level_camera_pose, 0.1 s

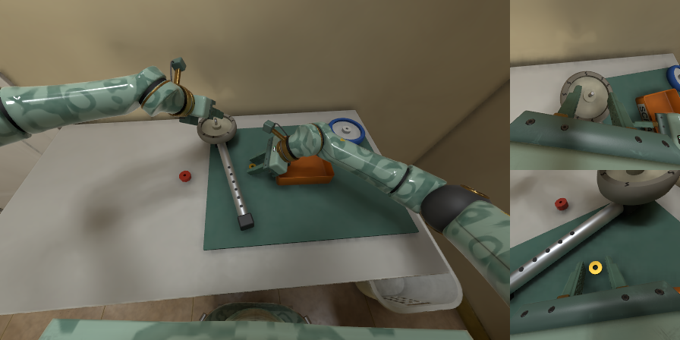R -7 485 354, -71 69 13, 17 -1 99, 37. L -129 372 462, 32 73 60, 93 -12 -35, 48. Base. Camera 509, 0 82 57, 100 0 0
R498621338429569513517499599037 L468593366532573560593488465048 B500500500

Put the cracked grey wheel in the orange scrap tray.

L469593367539571558586495450048
